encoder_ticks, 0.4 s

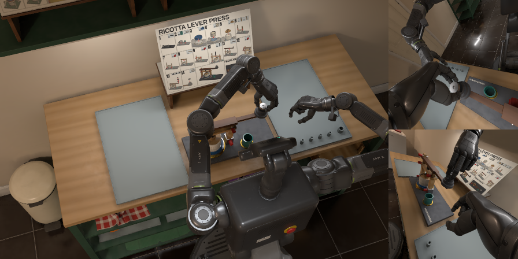R joints 65 103 -66 120 136 -44 -37, 352 -327 180, 1 37 -93, 76 60 25, 15, tips 15 26 124, 15 69 125, 7 43 74, -10 41 66, -22 39 60. L joints 103 -16 -82 44 126 -89 -69, 419 -198 242, 1 4 -100, 68 73 3, 25, tips 16 -25 125, 24 -64 125, 6 -66 126, -10 -43 55, -22 -42 50. Torso joints 258. Base. Camera -410 425 1708, 48 -19 -86, -35 -94 1
2787,3214,1296,3413,3594,1550,1628,15,15,26,124,15,69,125,7,43,74,-10,41,66,-22,39,60,3220,1866,1118,2548,3476,1033,1262,25,16,-25,125,24,-64,125,6,-66,126,-10,-43,55,-22,-42,50,258,0,0,2048

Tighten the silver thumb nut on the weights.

2787,3214,1297,3414,3593,1550,1628,15,16,26,124,15,68,125,7,43,74,-10,41,66,-21,39,59,3261,1988,1049,2795,3429,1277,1626,39,16,-19,124,24,-73,125,6,-73,125,-10,-41,60,-22,-40,55,258,0,0,2048
